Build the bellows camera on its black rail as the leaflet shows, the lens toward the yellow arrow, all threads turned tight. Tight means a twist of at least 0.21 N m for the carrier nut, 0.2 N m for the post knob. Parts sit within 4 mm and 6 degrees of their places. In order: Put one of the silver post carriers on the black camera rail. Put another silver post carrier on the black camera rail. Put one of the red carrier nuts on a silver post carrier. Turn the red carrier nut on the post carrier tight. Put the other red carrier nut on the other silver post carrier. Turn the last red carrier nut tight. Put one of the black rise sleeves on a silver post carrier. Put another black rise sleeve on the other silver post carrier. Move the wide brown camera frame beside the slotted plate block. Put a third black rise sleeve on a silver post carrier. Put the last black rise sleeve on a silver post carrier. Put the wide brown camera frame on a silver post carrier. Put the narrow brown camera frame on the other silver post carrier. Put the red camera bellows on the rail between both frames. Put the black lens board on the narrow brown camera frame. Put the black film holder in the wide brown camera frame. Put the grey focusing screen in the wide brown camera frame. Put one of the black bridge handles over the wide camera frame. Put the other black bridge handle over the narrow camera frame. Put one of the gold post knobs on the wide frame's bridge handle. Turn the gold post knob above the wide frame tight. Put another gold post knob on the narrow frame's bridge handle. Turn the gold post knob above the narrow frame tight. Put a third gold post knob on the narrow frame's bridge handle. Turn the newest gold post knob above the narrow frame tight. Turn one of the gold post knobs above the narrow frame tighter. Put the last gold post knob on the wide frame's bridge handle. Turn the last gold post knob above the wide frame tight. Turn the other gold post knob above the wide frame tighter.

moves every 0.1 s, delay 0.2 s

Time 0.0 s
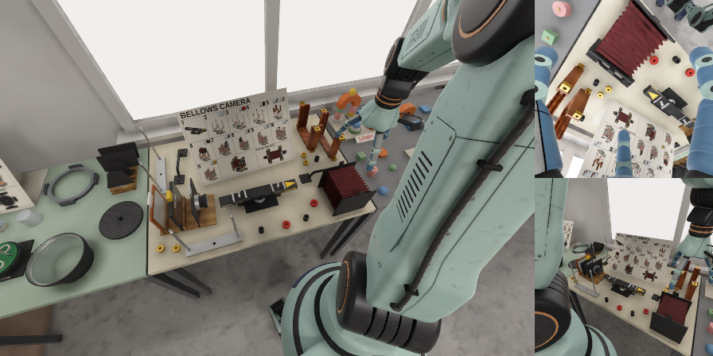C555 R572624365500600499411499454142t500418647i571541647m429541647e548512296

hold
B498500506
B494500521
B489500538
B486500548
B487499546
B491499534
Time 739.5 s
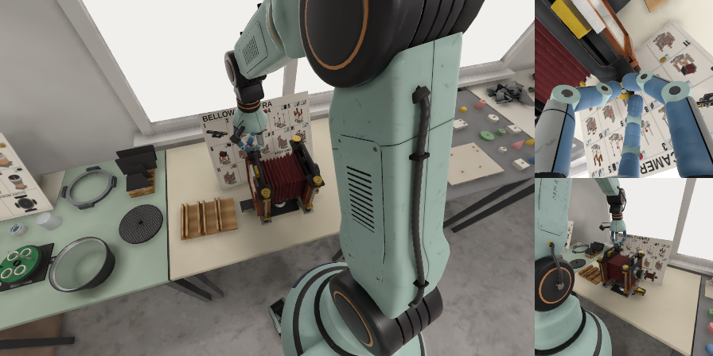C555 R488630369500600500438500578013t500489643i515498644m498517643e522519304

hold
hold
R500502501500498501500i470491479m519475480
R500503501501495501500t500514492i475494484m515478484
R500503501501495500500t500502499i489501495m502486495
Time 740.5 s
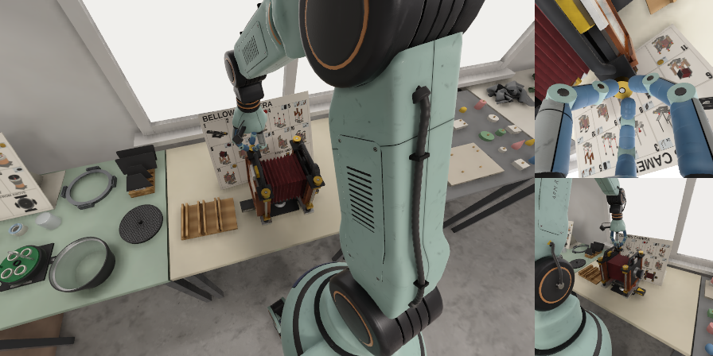C555 R488630369500600500431500572022t500482645i518507646m485513646e522518304

R500499500500474500500t500501500m500499500
R500500500500463500500t500503499
R500500500501458500500t500503499i500499500m503500500
R500500500501457500500
R500500500500457500500
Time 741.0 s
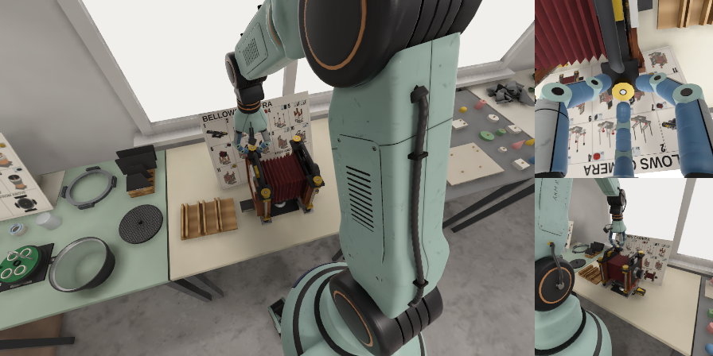C555 R488631369500600500406500533032t500476647i520512647m479512647e522519305

R500500500500460500500
R500500500500475500500
hold
hold
hold
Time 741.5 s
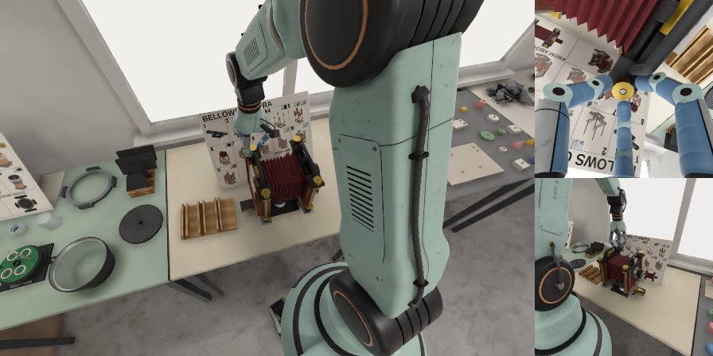C555 R488630369499600500404499471030t500477647i520511647m480512647e522519304

Rt500505500i495498500m505497500
hold
Rt500505500i495498500m505497500
Rt500500499i495497500m501499499
Rt500502499i499499499m503498498
Rt500512495i487492493m515491492
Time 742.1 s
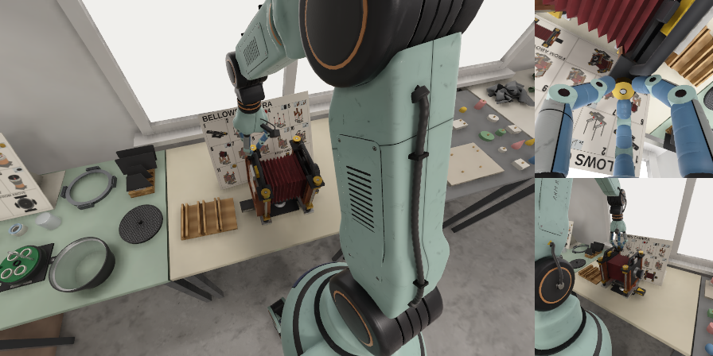C555 R488630369499600500404499471023t500480647i516509647m483510648e522519304

Rt500520491i478487485m525486485
Rt500521490i477486485m525485484
R500500500500503500500i477487485
R500500500500510500500
R500500500500514500500t500521489i476486483m523483483
R500500499500516500500t500523487i472485480m525480480
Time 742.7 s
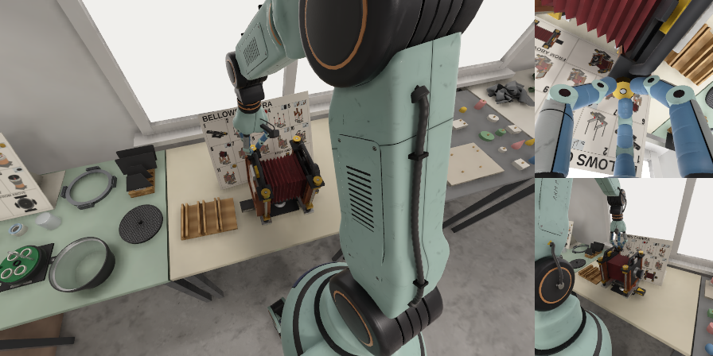C555 R488630369499600500403499475018t500482646i514508646m487510646e522519305

R500501499500516500500t500526485i469484477m526478478
R501504499499516500500t500521487m527481477
R501504499499514500500i471485477
R500504499500510500500
R500504499500507500500
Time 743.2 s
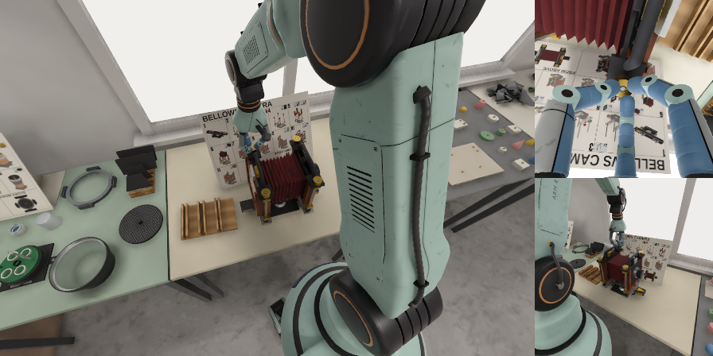C555 R487629370499600500400499503012t500487644i514505645m491510645e522518304

R500504499499506500500
R500504499499506500500
R500504499500506500500
R500504499500506500500
R500504499500506500500
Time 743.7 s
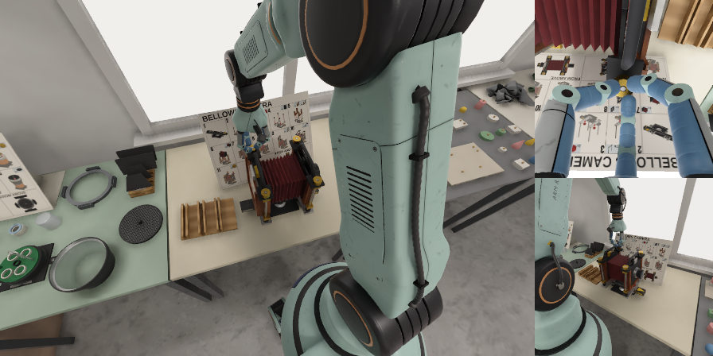C555 R487629370500600500401500515012t500487644i515504645m492511645e522519304

R500504499500505500500
R500504499500505500500
R500504499499506501500
R500504499499506501500
R500504499500508500500
